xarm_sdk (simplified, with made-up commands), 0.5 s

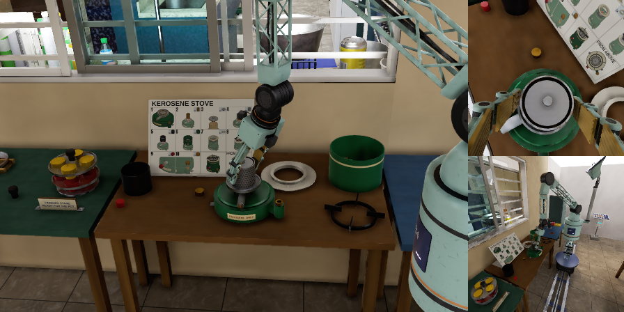R 621 -426 147, 33 -24 -91, -58 -81 0, 101. Base. Camera 439 1021 1041, 13 -86 -50, -99 -12 -5
arm.set_servo_cartesian([620.8, -425.9, 146.6, 180.0, -23.9, -35.6])
arm.set_gripper_position(490)
base.move(0.0, 0.0, 0.0)

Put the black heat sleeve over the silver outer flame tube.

arm.set_servo_cartesian([612.2, -419.8, 189.2, 180.0, -23.9, -35.6])
arm.set_gripper_position(489)
base.move(0.1, 0.0, 0.0)
